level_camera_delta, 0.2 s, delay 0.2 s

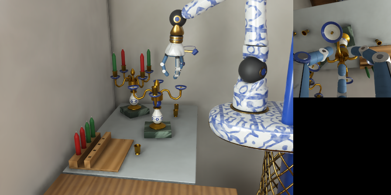R 116 284 1231, -7 99 7, -75 -1 -66, 42, tips 0 -29 147, 25 15 146, -25 14 146. Base. Camera 1395, -1 30 95, 100 3 0

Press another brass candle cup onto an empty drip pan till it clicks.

R462496460500498496501t500499500i500500500m500500500 B500500500
